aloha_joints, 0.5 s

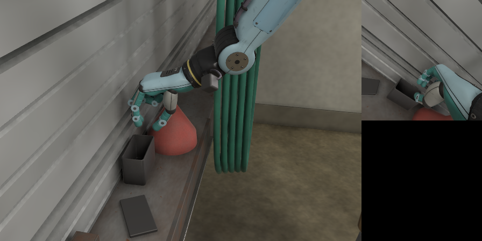R joints 98 21 36 132 -48 -24 16, 566 -495 128, 27 -16 -95, 81 -49 31, 21, tips 15 27 124, 23 63 125, 6 64 125, -10 40 66, -22 39 60. Torso joints 468. Camera 773 172 524, -34 -80 -49, -92 39 -1
[1.703, 0.371, 0.632, 2.306, -0.844, -0.422, 0.278, 0.22, 0.015, 0.027, 0.124, 0.023, 0.063, 0.125, 0.006, 0.064, 0.125, -0.010, 0.040, 0.066, -0.022, 0.039, 0.060, 0.468]

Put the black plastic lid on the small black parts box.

[1.696, 0.376, 0.614, 2.306, -0.819, -0.439, 0.259, 0.07, 0.015, 0.033, 0.124, 0.024, 0.055, 0.125, 0.006, 0.054, 0.125, -0.010, 0.040, 0.066, -0.021, 0.039, 0.060, 0.468]
